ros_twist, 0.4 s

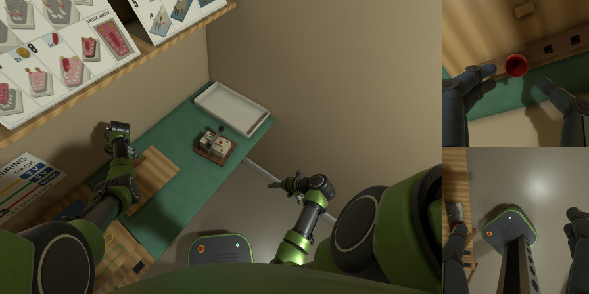R 326 -331 107, 6 -4 -100, -54 -84 0, 126, tips 0 -75 146, 12 74 147, -12 74 147. L 585 451 95, 1 -3 -100, -31 95 -3, 50, tips 0 34 145, 12 -33 147, -12 -33 147. Base. Camera 100 -6 970, 50 -5 -86, -9 -100 0

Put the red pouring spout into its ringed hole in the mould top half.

right_twist: {linear: {x: 0.000, y: 0.000, z: 0.000}, angular: {x: 0.00, y: 0.00, z: 0.00}}
right_gripper: {position: 0.126}
right_thumb: {thumb_x: 0.000, thumb_y: 0.000, thumb_z: 0.000}
right_index: {index_x: 0.000, index_y: 0.000, index_z: 0.000}
right_middle: {middle_x: 0.000, middle_y: 0.000, middle_z: 0.000}
left_twist: {linear: {x: -0.008, y: 0.003, z: -0.038}, angular: {x: 0.02, y: 0.00, z: 0.00}}
left_gripper: {position: 0.044}
left_thumb: {thumb_x: 0.000, thumb_y: -0.006, thumb_z: -0.002}
left_index: {index_x: 0.000, index_y: 0.007, index_z: -0.001}
left_middle: {middle_x: 0.000, middle_y: 0.005, middle_z: -0.001}
cmd_vel: {linear: {x: 0.000, y: 0.000}, angular: {z: 0.000}}
